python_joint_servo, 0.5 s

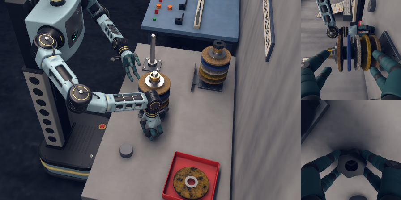R joints 65 44 -80 73 -105 78 -106, 542 -282 22, 0 0 -100, 72 -70 0, 36, tips 19 -25 130, 19 27 131, -19 28 131, -19 -26 131. L joints 0 39 -45 123 48 -7 -22, 408 -27 155, 56 -83 -6, -3 5 -100, 79, tips 19 48 131, 19 -47 131, -19 -47 131, -19 48 131. Torso joints 694. Base. Camera 702 -1256 1291, -12 68 -73, 98 19 2
right.servo_j([1.141, 0.760, -1.404, 1.279, -1.831, 1.356, -1.851])
right.gripper.move(0.036)
right.move_thumb(0.019, -0.025, 0.130)
right.move_index(0.019, 0.027, 0.131)
right.move_middle(-0.019, 0.028, 0.131)
right.move_ring(-0.019, -0.026, 0.131)
left.servo_j([0.000, 0.676, -0.778, 2.148, 0.844, -0.120, -0.382])
left.gripper.move(0.079)
left.move_thumb(0.019, 0.048, 0.131)
left.move_index(0.019, -0.047, 0.131)
left.move_middle(-0.019, -0.047, 0.131)
left.move_ring(-0.019, 0.048, 0.131)
torso.move(0.694)
base.move(0.000, 0.000, 0.000)

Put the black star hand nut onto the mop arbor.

right.servo_j([1.285, 0.836, -1.356, 1.420, -1.759, 1.540, -2.055])
right.gripper.move(0.020)
right.move_thumb(0.019, 0.004, 0.118)
right.move_index(0.019, -0.018, 0.106)
right.move_middle(-0.019, -0.017, 0.106)
right.move_ring(-0.019, 0.016, 0.108)
left.servo_j([-0.001, 0.676, -0.778, 2.149, 0.843, -0.120, -0.382])
left.gripper.move(0.080)
left.move_middle(-0.019, -0.048, 0.131)
